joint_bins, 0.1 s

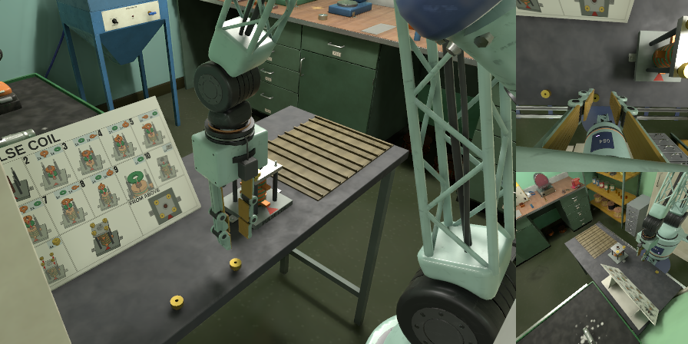R joints 6 12 140 -2 27 13, 466 -55 78, 0 -2 -100, -31 -95 1, 42. Torso joints 15. Base. Camera 57 509 693, 44 -71 -55, -85 -53 0

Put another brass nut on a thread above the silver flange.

125 129 132 127 123 116 61 128 128 128 128
